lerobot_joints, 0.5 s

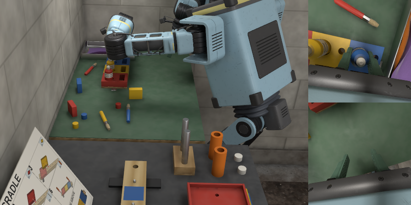R joints 118 -10 -84 111 -101 94 -94, 293 143 141, 21 15 -97, 57 -82 0, 54. L joints 105 44 -82 99 -116 94 -83, 568 273 59, 23 22 -95, 68 -73 0, 36. Torso joints 409. Base. Camera -846 1510 898, 58 -64 -50, -73 -68 3
{"right_j1.pos": 118.4, "right_j2.pos": -10.2, "right_j3.pos": -83.8, "right_j4.pos": 111.2, "right_j5.pos": -101.0, "right_j6.pos": 93.7, "right_j7.pos": -94.1, "right_grip.pos": 49, "left_j1.pos": 105.0, "left_j2.pos": 44.0, "left_j3.pos": -82.0, "left_j4.pos": 99.2, "left_j5.pos": -116.2, "left_j6.pos": 93.7, "left_j7.pos": -83.1, "left_grip.pos": 33, "t1.pos": 408.7, "forward.pos": 0.0, "left.pos": 0.0, "turn_left.pos": 0.0}

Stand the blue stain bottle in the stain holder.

{"right_j1.pos": 118.4, "right_j2.pos": -10.2, "right_j3.pos": -83.8, "right_j4.pos": 111.2, "right_j5.pos": -101.0, "right_j6.pos": 93.7, "right_j7.pos": -94.1, "right_grip.pos": 49, "left_j1.pos": 105.1, "left_j2.pos": 43.7, "left_j3.pos": -82.1, "left_j4.pos": 98.8, "left_j5.pos": -116.0, "left_j6.pos": 94.1, "left_j7.pos": -83.3, "left_grip.pos": 51, "t1.pos": 408.7, "forward.pos": 0.0, "left.pos": 0.1, "turn_left.pos": 0.0}
